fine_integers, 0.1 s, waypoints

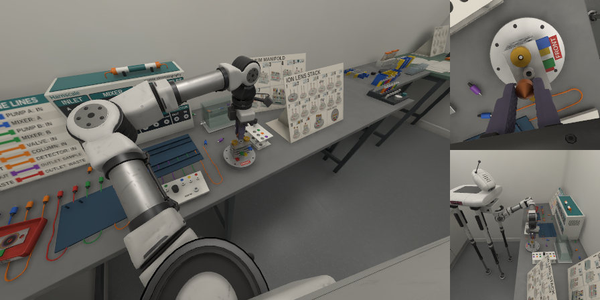R 665 -192 137, 0 0 -100, -100 -1 0, 21. Base. Camera 248 -21 505, 67 -18 -72, -26 -96 0
66536,-19247,13666,-22344,22033,0,2087,0,0,0

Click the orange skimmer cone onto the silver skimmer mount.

65969,-19815,13566,-22368,22042,9,0,31,-18,3
